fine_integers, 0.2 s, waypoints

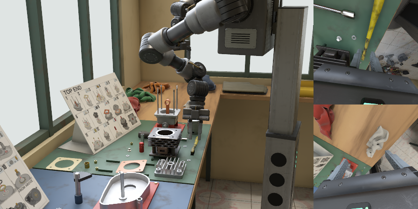R 490 -311 1089, 0 0 -100, -50 -86 0, 110. L 226 154 859, -7 33 -94, -98 -21 0, 27. Base. Camera -275 1542 1435, 42 -86 -28, -90 -44 -1
48987,-31050,108904,30295,-8156,14,11000,22556,15438,85918,-22597,18193,3892,2670,0,0,0

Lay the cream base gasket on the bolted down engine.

48979,-31063,108902,30295,-8155,15,11000,22781,14489,88656,-22577,18165,3937,2670,1,1,-1
